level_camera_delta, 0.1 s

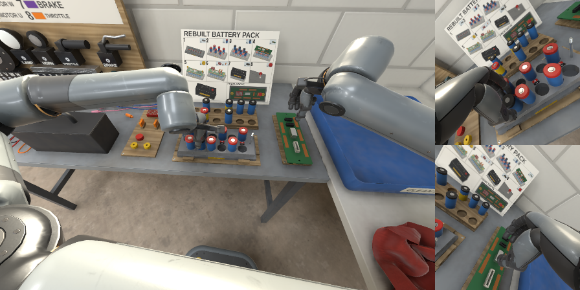R 250 331 400, 1 100 0, 6 0 100, 37, tips 17 20 123, 26 73 125, 6 74 125, -13 40 67. L -58 412 353, 0 100 -1, -6 -1 -100, 34, tips 15 -21 124, 26 -73 125, 6 -71 123, -14 -43 56. Base. Head 9 52. Camera 495, 0 78 62, 100 0 0

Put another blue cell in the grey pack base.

R500500501500500500501t500501500i500500500m500499500r500500500 L500479504500500500502t500500500i500500500m500495501r500500500 B500500500
